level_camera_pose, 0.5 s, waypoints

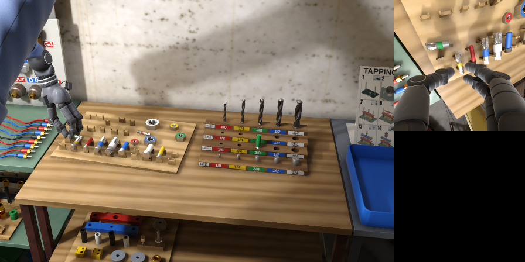R -435 887 1416, 27 95 -16, 81 -31 -50, 20, tips 0 -22 177, 15 21 178, -15 20 178. Base. Camera 967, 0 53 85, 100 -1 0
R391722604527595484581469450020t500500500i500500500m500500500 B500500500

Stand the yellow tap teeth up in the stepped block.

R391723607549587490585450481022t500500501m500501500
